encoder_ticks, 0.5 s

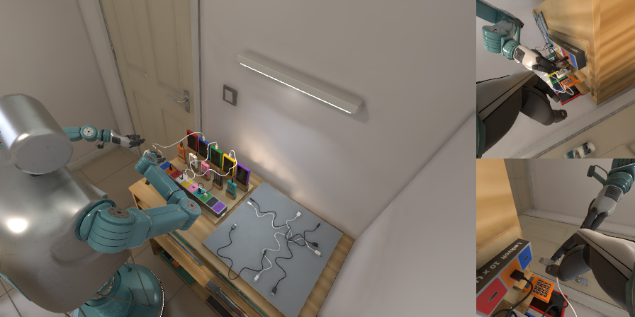R joints 54 15 -72 101 7 -57 -14, 540 44 920, 77 -15 -62, 18 98 -3, 3, tips 15 34 124, 16 59 125, 6 45 63. L joints 45 60 -59 106 117 -11 -134, 558 190 963, 93 -19 -31, 20 98 0, 12, tips 15 -28 124, 15 -65 125, 6 -44 74. Torso joints 319. Base. Camera -96 -634 1843, 65 27 -71, 47 -88 9
2666,2219,1225,3192,2125,1394,1886,3,15,34,124,16,59,125,6,45,63,2557,2730,1381,3254,3377,1926,521,12,15,-28,124,15,-65,125,6,-44,74,319,0,0,2048

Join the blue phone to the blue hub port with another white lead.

2628,2217,1196,3138,1991,1472,1891,0,18,57,115,20,36,114,6,45,63,2344,2640,1593,3212,3440,1871,287,11,15,-27,124,15,-65,125,6,-44,74,319,0,0,2048
